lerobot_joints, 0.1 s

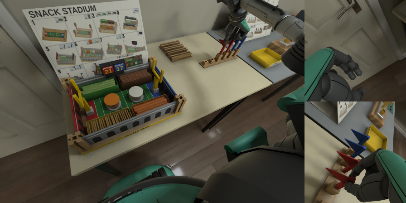R joints 91 68 -83 56 51 -83 80, 513 -685 125, -2 1 -100, 0 -100 0, 0, tips 21 39 125, 21 59 126, 7 43 74, -10 40 66, -22 39 60. L joints 94 104 -59 120 94 -78 19, 401 420 292, -2 -2 -100, -100 0 2, 22, tips 15 -28 124, 24 -65 126, 6 -65 126, -10 -40 66, -21 -39 59. Torso joints 223. Base. Head -26 48. Camera 133 -35 462, 48 -29 -82, -43 -90 7
{"right_j1.pos": 91.4, "right_j2.pos": 68.2, "right_j3.pos": -82.5, "right_j4.pos": 55.8, "right_j5.pos": 51.1, "right_j6.pos": -82.8, "right_j7.pos": 79.9, "right_grip.pos": 0, "right_thumb_x.pos": 21.3, "right_thumb_y.pos": 39.3, "right_thumb_z.pos": 124.7, "right_index_x.pos": 21.2, "right_index_y.pos": 59.4, "right_index_z.pos": 125.6, "right_middle_x.pos": 6.6, "right_middle_y.pos": 43.3, "right_middle_z.pos": 73.8, "right_ring_x.pos": -9.9, "right_ring_y.pos": 40.3, "right_ring_z.pos": 66.1, "right_little_x.pos": -21.6, "right_little_y.pos": 38.9, "right_little_z.pos": 59.6, "left_j1.pos": 94.5, "left_j2.pos": 104.3, "left_j3.pos": -59.5, "left_j4.pos": 120.3, "left_j5.pos": 94.4, "left_j6.pos": -77.9, "left_j7.pos": 18.6, "left_grip.pos": 23, "left_thumb_x.pos": 15.4, "left_thumb_y.pos": -28.2, "left_thumb_z.pos": 124.3, "left_index_x.pos": 23.6, "left_index_y.pos": -64.9, "left_index_z.pos": 125.6, "left_middle_x.pos": 6.2, "left_middle_y.pos": -65.4, "left_middle_z.pos": 125.5, "left_ring_x.pos": -10.4, "left_ring_y.pos": -40.3, "left_ring_z.pos": 65.7, "left_little_x.pos": -21.2, "left_little_y.pos": -39.5, "left_little_z.pos": 59.4, "t1.pos": 223.2, "forward.pos": 0.0, "left.pos": 0.0, "turn_left.pos": 0.0, "pan.pos": -26.0, "tilt.pos": 47.9}

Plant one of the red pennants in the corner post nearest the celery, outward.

{"right_j1.pos": 93.8, "right_j2.pos": 68.9, "right_j3.pos": -81.3, "right_j4.pos": 57.2, "right_j5.pos": 49.6, "right_j6.pos": -85.2, "right_j7.pos": 78.2, "right_grip.pos": 0, "right_thumb_x.pos": 22.5, "right_thumb_y.pos": 48.6, "right_thumb_z.pos": 121.7, "right_index_x.pos": 20.7, "right_index_y.pos": 52.9, "right_index_z.pos": 123.7, "right_middle_x.pos": 6.1, "right_middle_y.pos": 43.4, "right_middle_z.pos": 74.2, "right_ring_x.pos": -9.8, "right_ring_y.pos": 40.6, "right_ring_z.pos": 65.6, "right_little_x.pos": -21.4, "right_little_y.pos": 38.9, "right_little_z.pos": 58.8, "left_j1.pos": 94.5, "left_j2.pos": 104.4, "left_j3.pos": -59.5, "left_j4.pos": 120.3, "left_j5.pos": 94.5, "left_j6.pos": -77.8, "left_j7.pos": 18.5, "left_grip.pos": 23, "left_thumb_x.pos": 15.5, "left_thumb_y.pos": -28.1, "left_thumb_z.pos": 124.3, "left_index_x.pos": 23.6, "left_index_y.pos": -64.8, "left_index_z.pos": 125.6, "left_middle_x.pos": 6.2, "left_middle_y.pos": -65.4, "left_middle_z.pos": 125.6, "left_ring_x.pos": -10.5, "left_ring_y.pos": -40.4, "left_ring_z.pos": 65.8, "left_little_x.pos": -20.8, "left_little_y.pos": -39.5, "left_little_z.pos": 59.3, "t1.pos": 223.3, "forward.pos": 0.0, "left.pos": 0.1, "turn_left.pos": 0.0, "pan.pos": -26.0, "tilt.pos": 47.9}
